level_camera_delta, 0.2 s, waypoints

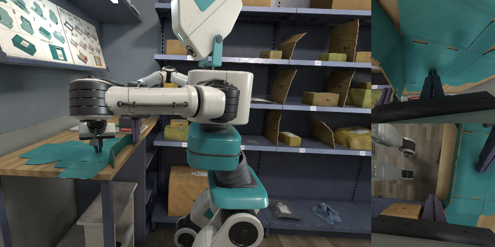R -234 306 965, 0 100 0, -100 0 6, 3. L -375 320 855, -27 75 61, -92 -1 -39, 3. Base. Camera 339, 1 21 98, 100 -4 0

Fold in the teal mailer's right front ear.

R498501500499499500503 L502515498497500499504 B500500500
